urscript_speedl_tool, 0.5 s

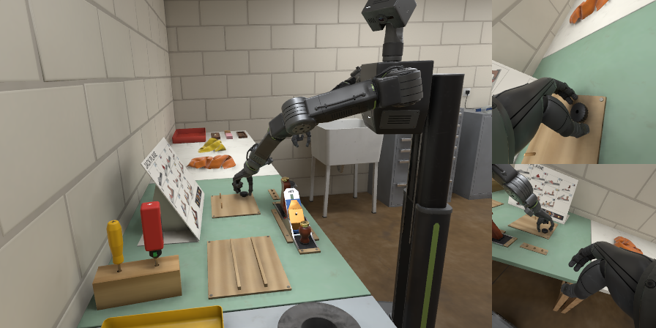R 253 330 1494, -2 93 -38, -100 0 6, 32, tips 12 17 104, 20 62 105, 5 62 106, -8 34 56, -18 34 49. L -24 479 1289, 0 100 0, 79 0 -61, 48, tips 13 -9 105, 20 -70 105, 5 -70 105, -8 -34 56, -18 -33 50. Base. Camera 1357, -1 27 96, 100 3 0

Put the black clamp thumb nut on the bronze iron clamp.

speedl(in_tool([0.000, 0.000, 0.000, 0.00, 0.00, 0.00]), a=5) # right
rq_move(151) # right
set_thumb([0.000, 0.000, 0.000]) # right
set_index([0.000, 0.000, 0.000]) # right
set_middle([0.000, 0.000, 0.000]) # right
set_ring([0.000, 0.000, 0.000]) # right
set_little([0.000, 0.000, 0.000]) # right
speedl(in_tool([0.000, 0.000, 0.003, -0.01, 0.00, 0.00]), a=5) # left
rq_move(104) # left
set_thumb([0.000, 0.000, 0.000]) # left
set_index([0.000, 0.000, 0.000]) # left
set_middle([0.000, 0.000, 0.000]) # left
set_ring([0.000, 0.000, 0.000]) # left
set_little([0.000, 0.000, 0.000]) # left
set_base([0.000, 0.000, 0.000])
